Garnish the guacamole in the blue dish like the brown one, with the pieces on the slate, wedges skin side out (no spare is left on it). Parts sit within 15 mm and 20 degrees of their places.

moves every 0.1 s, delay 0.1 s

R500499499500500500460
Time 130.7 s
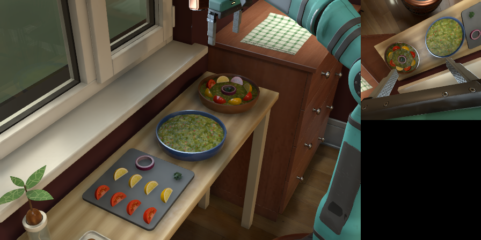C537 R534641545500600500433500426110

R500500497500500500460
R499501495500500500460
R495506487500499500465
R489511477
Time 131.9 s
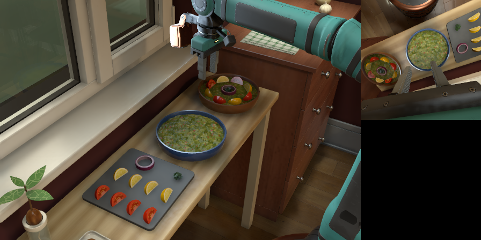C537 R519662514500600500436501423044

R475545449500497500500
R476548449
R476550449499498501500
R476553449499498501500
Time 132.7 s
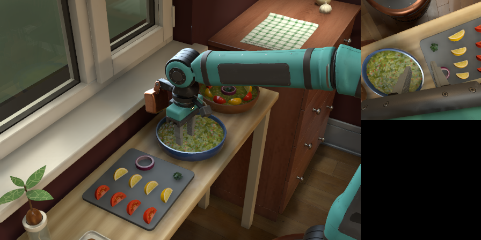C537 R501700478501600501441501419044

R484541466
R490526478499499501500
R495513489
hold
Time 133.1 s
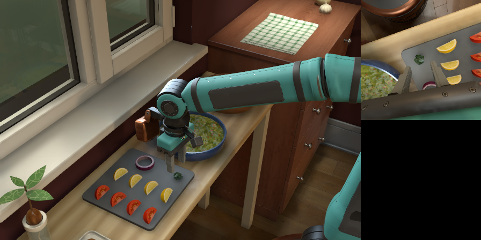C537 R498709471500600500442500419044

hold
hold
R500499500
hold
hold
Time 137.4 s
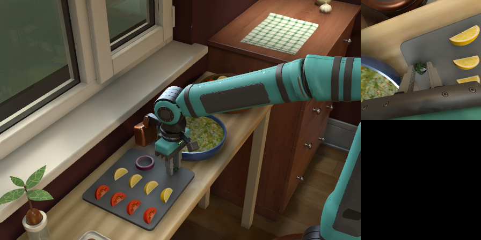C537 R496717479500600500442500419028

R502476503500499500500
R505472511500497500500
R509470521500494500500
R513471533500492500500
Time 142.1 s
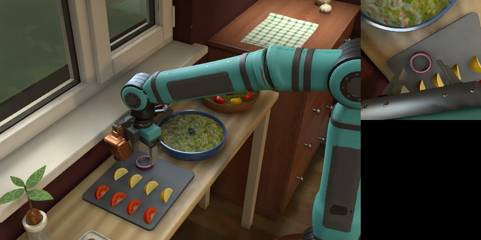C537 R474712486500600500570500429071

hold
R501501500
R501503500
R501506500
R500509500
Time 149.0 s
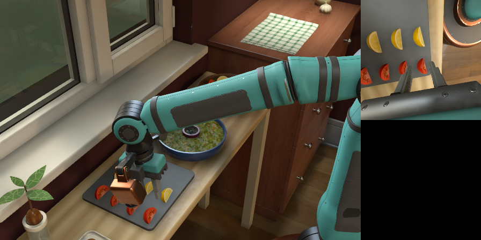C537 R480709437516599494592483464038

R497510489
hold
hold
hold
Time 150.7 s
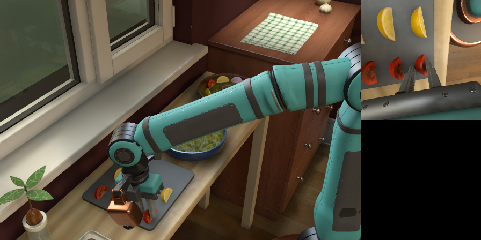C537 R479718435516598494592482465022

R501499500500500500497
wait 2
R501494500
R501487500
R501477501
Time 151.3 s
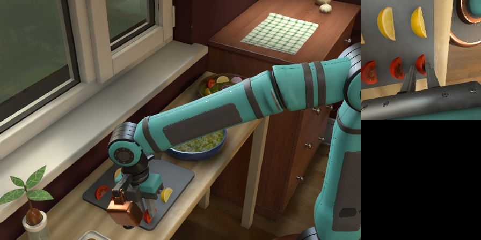C537 R479716435517598494592482465021

R503470503500503501500
R506466508500510501500
R511466515500520501500
R516472524500531500500
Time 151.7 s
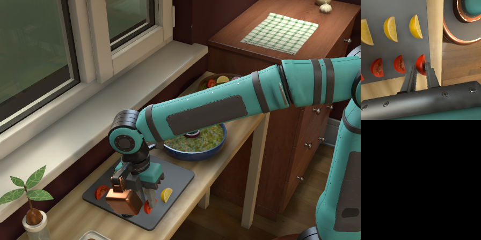C537 R481707437515599492588483456021

R522479530500540500500
R524488535501546500500
R526494536501548501500
R525498537501549501500
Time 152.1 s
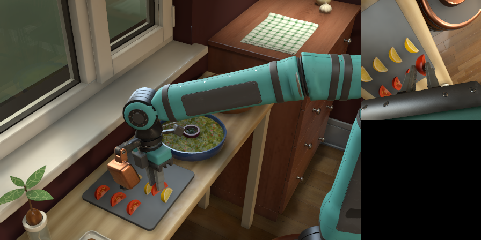C537 R489701450508599486551484415021

R526499537501549500500
R525499537501549500500
R525499537502548500500
R526499536502548500500
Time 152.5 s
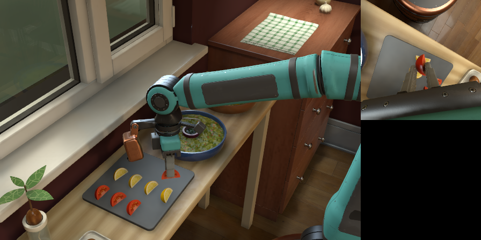C537 R497701462499599484497484401021

R526499536502548500500
R526499536501549499500
R525499537501549499500
R525499537501549499500
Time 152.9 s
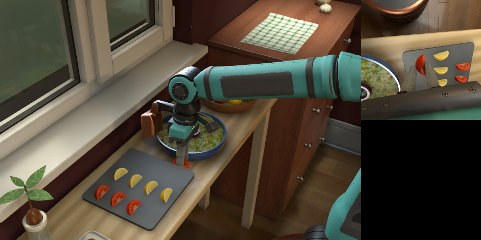C537 R504701473493599487449485415021

R525499536502548499500
R525499536502548499500
R525499536502549499500
R525500537501549499500
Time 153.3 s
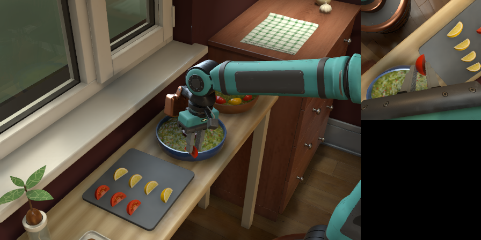C537 R513701487487599494408486463021

R525499537501549499500
R525500537501548499500
R524502536501548499500
R523507534501546499500
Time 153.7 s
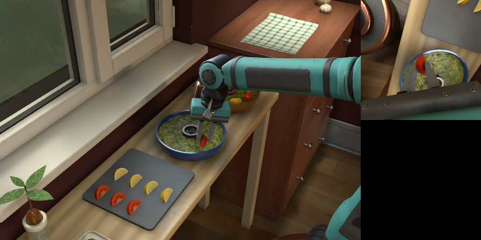C537 R521702498487599501402487511021

R521513531500541499500
R516518524500531499500
R511521515500520499500
R505519507501510499500
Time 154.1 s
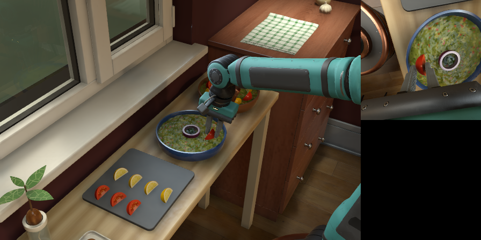C537 R527708507489599505415488551021

R503516502
R501511500
R501507499
hold
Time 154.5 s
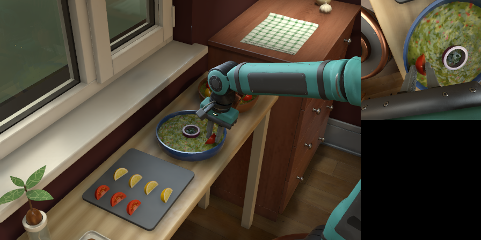C537 R527712508490599506416488552021

hold
R500499500
hold
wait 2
R501499499500500500506
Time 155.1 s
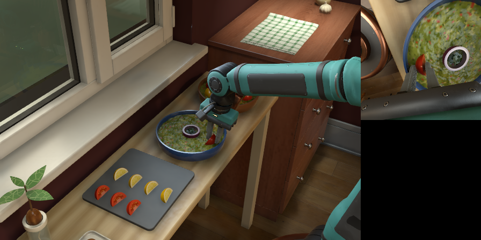C537 R527712508490599507416488552021

hold
hold
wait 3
R500495500
R500490500
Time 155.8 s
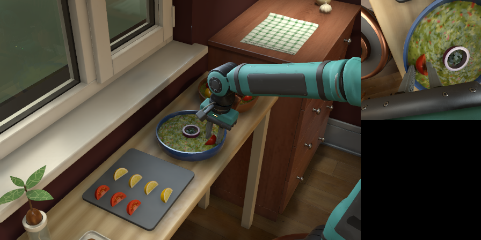C537 R527712508490599506416488552027

R500483499
R500479497500500500509
R495478490499499499500
R488481481499498497500
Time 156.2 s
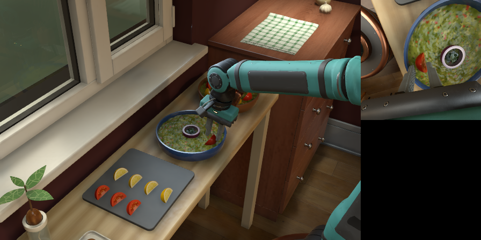C537 R526706507490599506416488552036

R477488467497496495500
R469493454496495494500
R463497445495494493500
R460499440495494492500
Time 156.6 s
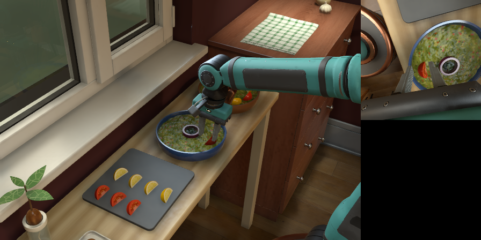C537 R519703496495600503413494549036

R459500438495494492500
R458500438495494491500
R458502438495494492500
R459505439495493492500
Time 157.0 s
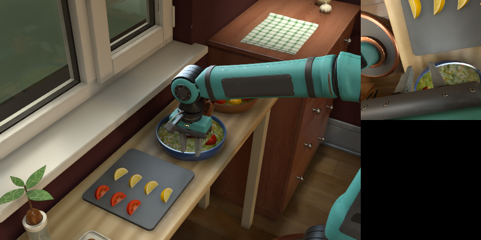C537 R503703473507600498409507542036

R462512443495494492500
R467517450496495493500
R476519464497497495500
R486516478498498497500
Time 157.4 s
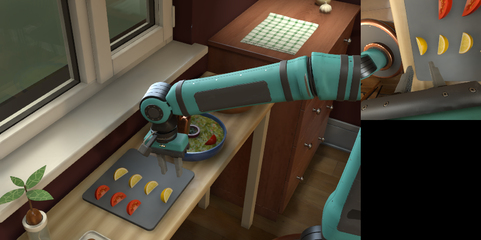C537 R493707458515599495408515536036

R495510490
R499505496
hold
hold
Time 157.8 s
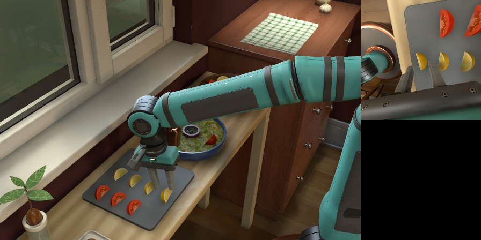C537 R490711454517598494408518535036

hold
R501501500
R500504500
R500509500
R500512500500500500497
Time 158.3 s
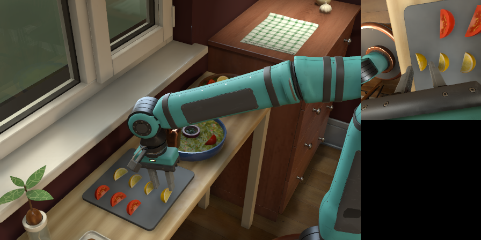C537 R490712454517598494408518535036

R501513500
R501512500
R501509500500500501497
R501507500
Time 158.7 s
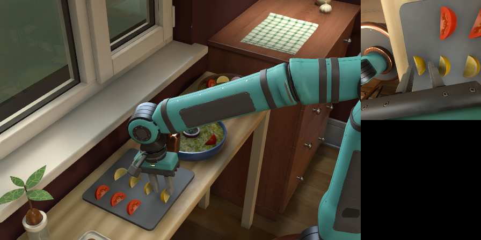C537 R490717454516598494408517535030

R502503500500500500497
hold
R501499500500500500497
hold
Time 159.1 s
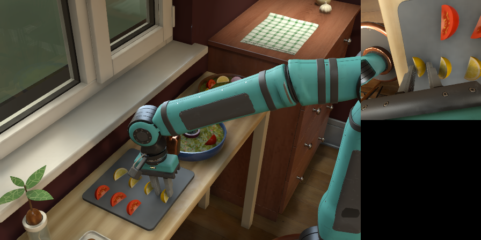C537 R490718454517598494408518535024

R501499500500500500497
hold
R501499500500500500497
hold
R501496500
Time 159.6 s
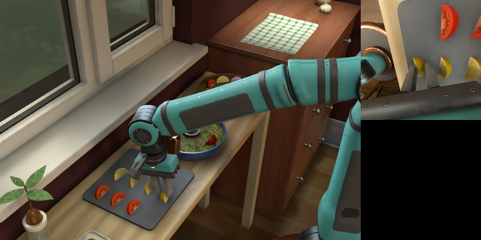C537 R490718454517598494408518535020

R501491500
R501483500500499500500
R502474501500498500500
R503468504500493500500
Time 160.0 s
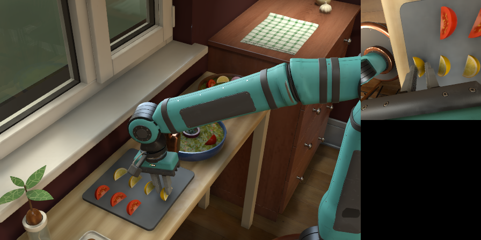C537 R490712454517598494407518534020

R506465510500486501500
R511468518500475501500
R515475526500465501500
R518483531500457501500
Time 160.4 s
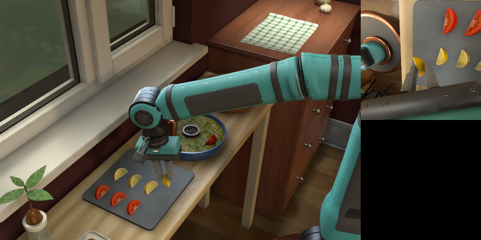C537 R493703459517599498402517511020

R520491534500453501500
R520496535500452501500
R520499535500452501500
R520499535500452502500
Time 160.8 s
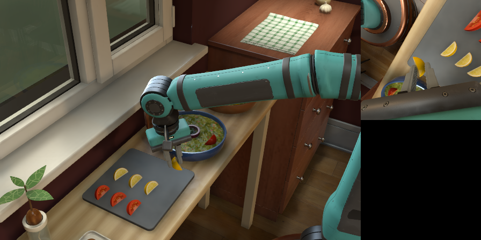C537 R499701470514599506411516458020

R520499535500451502500
R520499535500451501500
R520498534500451501500
R520500534499452500500
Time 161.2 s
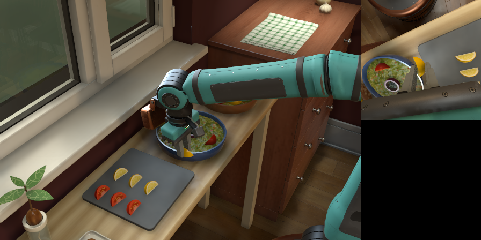C537 R505701482508599512447514416020

R520501534499452501500
R519504534499453500500
R518509532500456501500
R515515526500463500500
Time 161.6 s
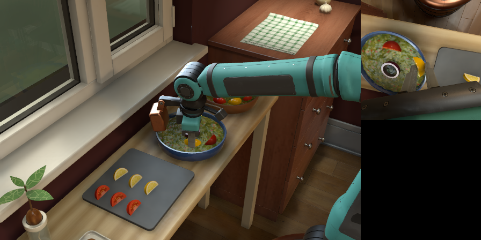C537 R511703494500599512499512401020

R511519518500474500500
R506520510500485500500
R503519504
R501514500500498500500
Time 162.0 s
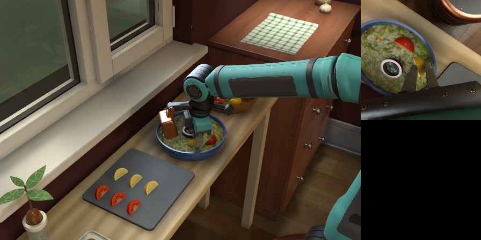C537 R514710499497599512522512403020

R501509499
hold
hold
hold
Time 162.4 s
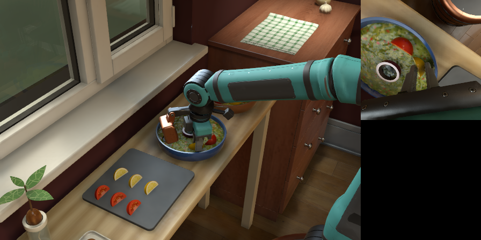C537 R514712499497599512523512403020

hold
R501499500500500500506
hold
hold
hold
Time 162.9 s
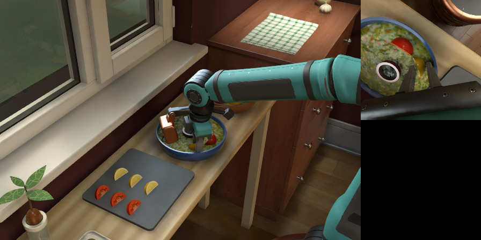C537 R514712499497599512523512403026

R500499499
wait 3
R501495500
R501490500
R501483499
R499479497500499500510
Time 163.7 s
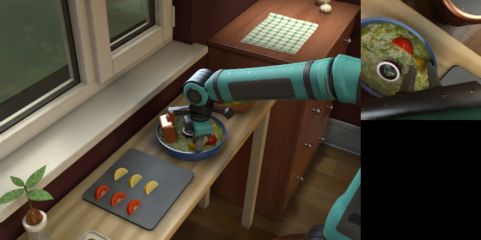C537 R514711499497599512523512403026

R493478492499496500500
R485480484497491499500
R473487471494484498500
R463493461491478497500
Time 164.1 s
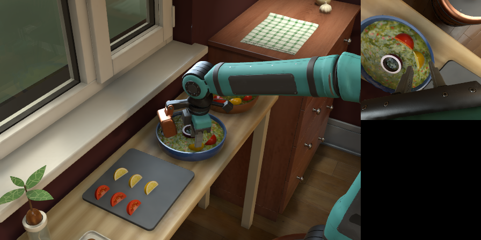C537 R510703494497600509531509405036

R456498453490474495500
R452499449489472494500
R451502447490471494500
R451505447490471493500
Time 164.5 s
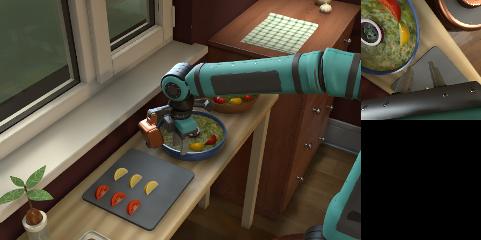C537 R494703478503600497559496419036

R455512451491473493500
R460517457492477493500
R472519469494483495500
R484516481496490497500
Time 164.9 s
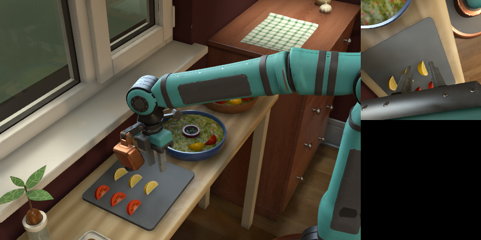C537 R480708463513599491578484440036

R493510491498495499500
hold
hold
hold
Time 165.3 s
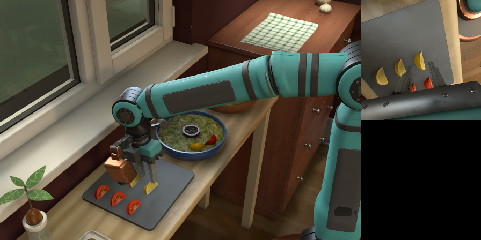C537 R478711461514598490581482443036

hold
R501501500
R502504500
R502509500
R502512501500500500497
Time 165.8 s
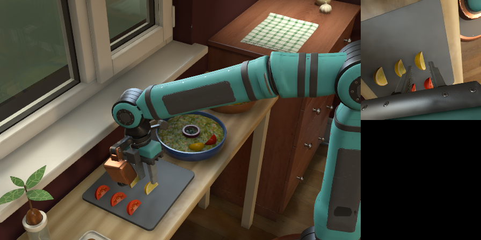C537 R478712461514598490581482443036

R501513500
R501512500
R501509500
R501506500
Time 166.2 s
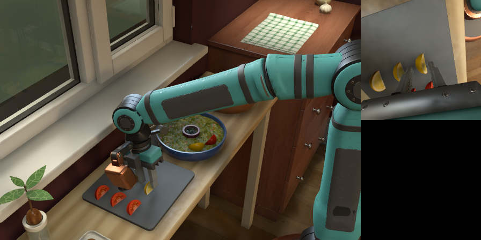C537 R478717461515598490581482443033

R501503500500500501497
hold
R501499500500500500497
hold
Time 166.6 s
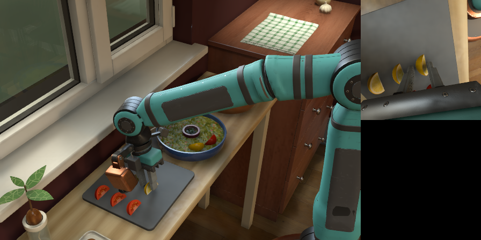C537 R479718461514598490581483443027

R501499500500500500497
hold
R501499500500500501497
R501498500
